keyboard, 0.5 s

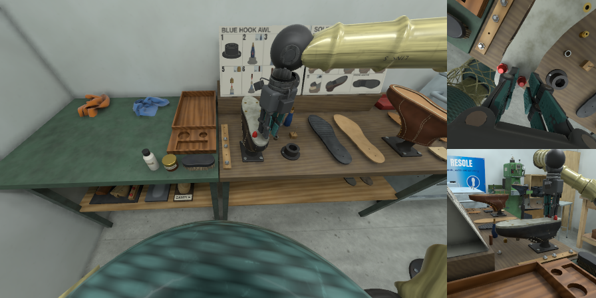R 150 332 383, 0 100 0, 93 0 36, 22. Camera 501, 0 75 66, 100 0 0

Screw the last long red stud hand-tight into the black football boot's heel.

> q57
